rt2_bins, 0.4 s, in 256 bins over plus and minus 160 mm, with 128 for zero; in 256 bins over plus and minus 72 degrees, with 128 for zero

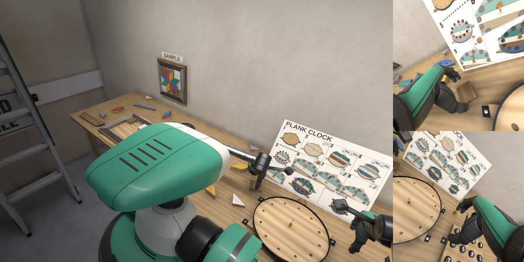R 399 -427 181, 0 0 -100, 100 2 0, 65, tips 15 7 125, 24 87 125, 6 87 125, -10 40 66, -22 40 59. L 535 -76 52, 0 0 -100, -91 -41 0, 66, tips 15 -6 125, 24 -87 126, 7 -88 126, -10 -40 66, -22 -40 59. Base. Camera -143 -274 764, 63 53 -57, 65 -76 2

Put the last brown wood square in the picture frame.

0 128 128 128 128 128 128 82 128 128 128 128 128 128 128 128 128 128 128 128 128 128 128 128 128 113 128 127 129 78 128 128 128 128 128 128 128 128 128 128 128 128 128 128 128 128 128 128
